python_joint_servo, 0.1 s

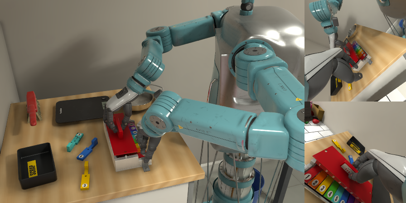R joints 83 -11 -89 86 39 -80 73, 440 183 84, 5 1 -100, 90 43 5, 8, tips 16 34 124, 24 58 126, 6 57 125. L joints 86 104 -88 134 105 -48 -48, 330 338 111, 16 7 -98, -40 92 0, 9, tips 15 -30 124, 15 -64 126, 7 -43 74. Torso joints 329. Base. Camera 233 975 641, 10 -86 -49, -99 -12 0
right.servo_j([1.455, -0.184, -1.555, 1.499, 0.679, -1.397, 1.268])
right.gripper.move(0.008)
right.move_thumb(0.016, 0.034, 0.124)
right.move_index(0.024, 0.058, 0.126)
right.move_middle(0.006, 0.057, 0.125)
left.servo_j([1.509, 1.809, -1.539, 2.330, 1.838, -0.844, -0.836])
left.gripper.move(0.009)
left.move_thumb(0.015, -0.030, 0.124)
left.move_index(0.015, -0.064, 0.126)
left.move_middle(0.007, -0.043, 0.074)
torso.move(0.329)
base.move(0.000, 0.000, 0.000)

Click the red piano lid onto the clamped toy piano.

right.servo_j([1.463, -0.190, -1.552, 1.493, 0.689, -1.401, 1.253])
right.gripper.move(0.000)
right.move_thumb(0.016, 0.041, 0.123)
right.move_index(0.023, 0.055, 0.125)
right.move_middle(0.006, 0.053, 0.124)
left.move_thumb(0.015, -0.030, 0.125)
left.move_index(0.015, -0.064, 0.125)
left.move_middle(0.006, -0.043, 0.073)
